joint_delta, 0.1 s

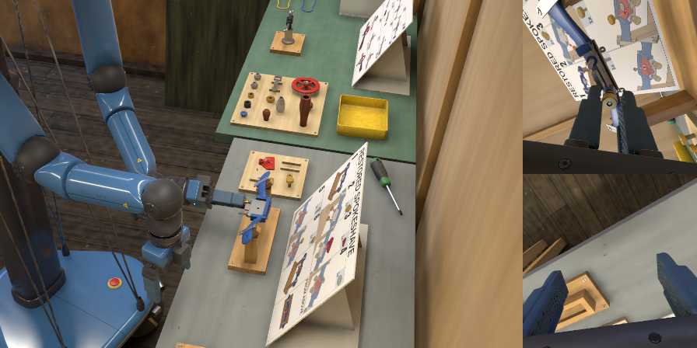R joints -1 31 74 0 -105 1, 613 -210 132, 0 0 -100, 0 100 0, 94. L joints -32 7 63 -106 -53 170, 601 95 103, 95 31 0, -18 56 -81, 21. Torso joints 791. Base. Camera 1166 -887 1157, -35 68 -65, 87 49 4

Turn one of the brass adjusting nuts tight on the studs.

L500500499497500503500 B500500500
